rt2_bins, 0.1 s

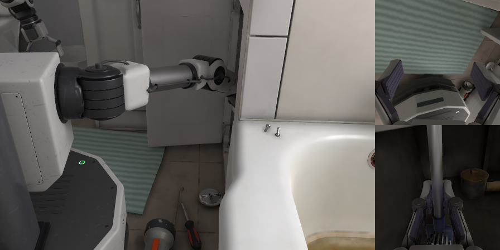R 459 -908 227, -4 -100 -2, -99 4 -9, 13. L 657 30 367, -9 -28 -96, 2 -96 28, 96. Camera -654 -376 896, 84 -7 -54, -8 -100 1

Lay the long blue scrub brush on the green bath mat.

0 126 142 135 122 123 128 255 128 128 128 128 128 128 0
